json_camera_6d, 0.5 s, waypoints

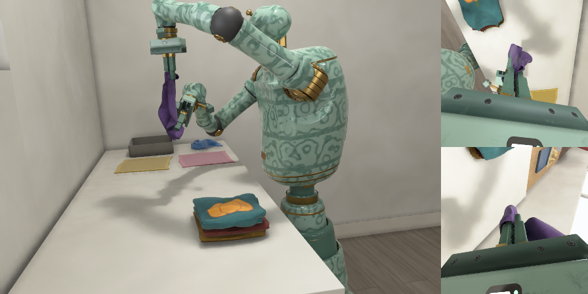R -150 -65 1314, -24 70 -68, 25 -63 -73, 3. L -166 -237 1261, 6 98 21, -95 -1 32, 5. Base. Camera 1282, -6 -97 -22
{"right": {"position": [-0.150, -0.065, 1.314], "rotation": [0.938, 0.345, 0.025, 0.251, -0.630, -0.735], "gripper": 0.003}, "left": {"position": [-0.166, -0.237, 1.261], "rotation": [-0.317, 0.215, -0.924, -0.947, -0.012, 0.322], "gripper": 0.005}, "base": [0.000, 0.000, 0.000]}

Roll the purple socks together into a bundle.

{"right": {"position": [-0.151, -0.064, 1.314], "rotation": [0.970, 0.145, -0.193, -0.033, -0.713, -0.700], "gripper": 0.001}, "left": {"position": [-0.166, -0.234, 1.263], "rotation": [-0.314, 0.216, -0.924, -0.948, -0.012, 0.319], "gripper": 0.000}, "base": [0.000, 0.000, 0.000]}
